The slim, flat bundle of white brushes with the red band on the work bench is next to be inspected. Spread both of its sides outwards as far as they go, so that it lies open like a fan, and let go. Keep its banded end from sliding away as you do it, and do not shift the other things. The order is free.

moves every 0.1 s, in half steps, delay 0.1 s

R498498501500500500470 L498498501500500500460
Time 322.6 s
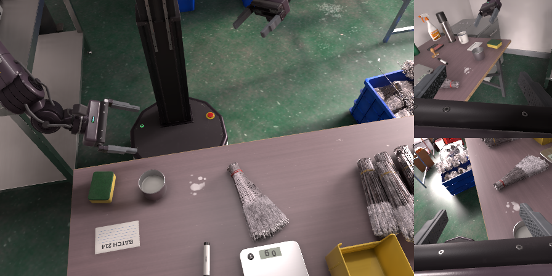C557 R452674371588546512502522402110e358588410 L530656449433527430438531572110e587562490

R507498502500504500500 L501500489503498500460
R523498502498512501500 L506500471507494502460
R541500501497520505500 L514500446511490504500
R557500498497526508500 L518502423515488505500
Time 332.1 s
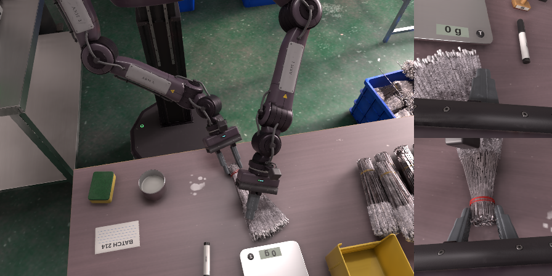C557 R520725366536561429411500455035e422656425 L529718325480562424404473504000e562634438

L452506500503516500500
L444506503502520499500
L443506507502520499500
L447504509503518500500
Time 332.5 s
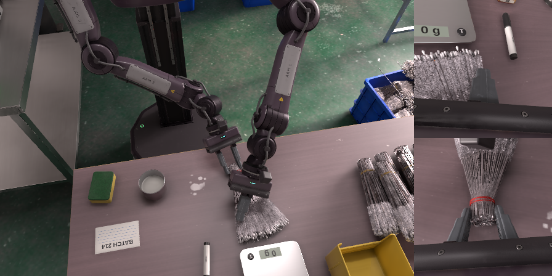C557 R520725366536561429411500455035e422656425 L520718324471562427405474515000e560634435

L452504512503518500500
L458502513501516502500
L468500512501512502500
L475488511
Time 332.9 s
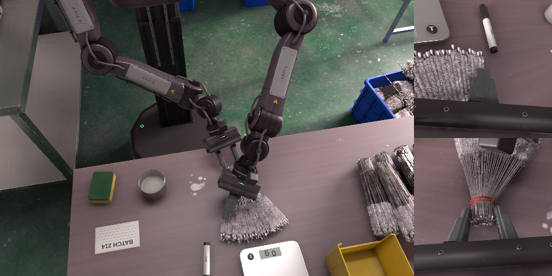C557 R520725366535561429410500455036e422656425 L511718325463562431407474527000e558634433

L487478509
L514476504500496500500
L533484508500492500500
L556490512500486500500
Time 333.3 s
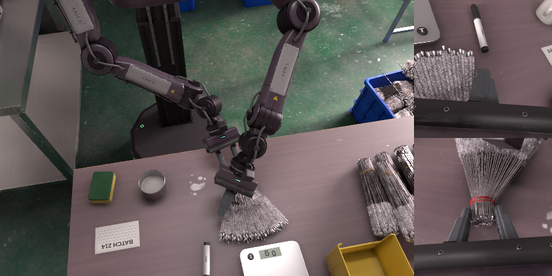C557 R520725366536561429411500455035e422656425 L509715326461563432408473528000e561632434

L571492515500482500500
L580494515500480500500
L580498515500480500500
L578506517500480500500
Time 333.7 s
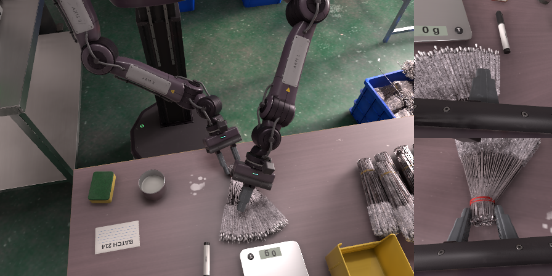C557 R520725366535561429411500455035e422656425 L524713329470563428405473516000e567630441

L574508515500480500500
L562510513499484498500
L543510510499490498500
L521516506500494500500
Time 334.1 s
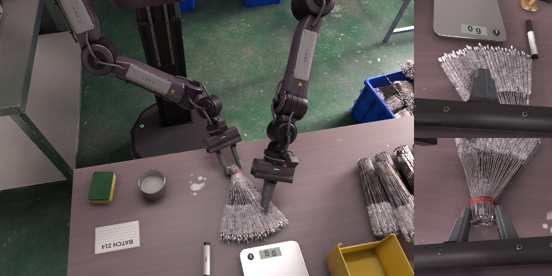C557 R520725366535561429411500455035e422656425 L541715332481563424404473502000e571630446

L507522502
L502514506
L510506515502498499500
L521508527502496499500
